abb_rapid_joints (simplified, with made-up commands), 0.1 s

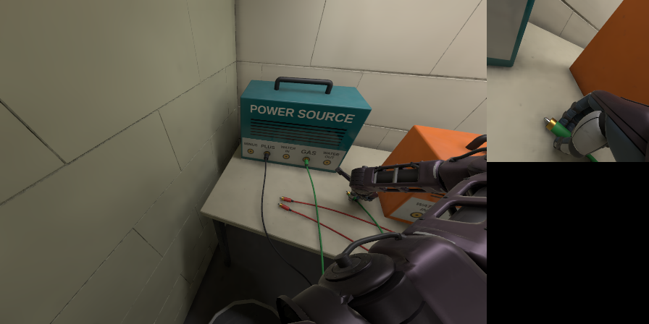R joints 18 102 -67 99 46 -52 131, 253 -609 813, 7 -2 -100, -11 -99 1, 13, tips 13 25 105, 20 51 106, 6 50 106, -8 34 56, -18 33 50. Torso joints 634. Base. Head -28 43. Camera 123 -42 1360, 65 -34 -68, -46 -89 0
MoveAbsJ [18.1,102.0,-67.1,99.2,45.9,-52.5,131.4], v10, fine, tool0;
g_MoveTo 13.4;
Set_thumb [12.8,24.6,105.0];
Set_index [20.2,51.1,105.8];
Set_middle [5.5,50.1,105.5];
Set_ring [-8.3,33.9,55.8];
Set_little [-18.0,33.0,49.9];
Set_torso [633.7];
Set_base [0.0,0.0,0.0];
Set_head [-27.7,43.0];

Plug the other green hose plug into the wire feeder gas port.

MoveAbsJ [18.1,101.8,-67.3,99.3,45.8,-52.2,131.5], v20, fine, tool0;
g_MoveTo 0.0;
Set_thumb [13.8,41.6,99.1];
Set_index [18.2,43.1,102.8];
Set_middle [4.5,44.1,102.5];
Set_ring [-8.3,33.9,52.8];
Set_little [-18.0,33.0,47.9];
Set_base [0.1,-0.1,0.0];
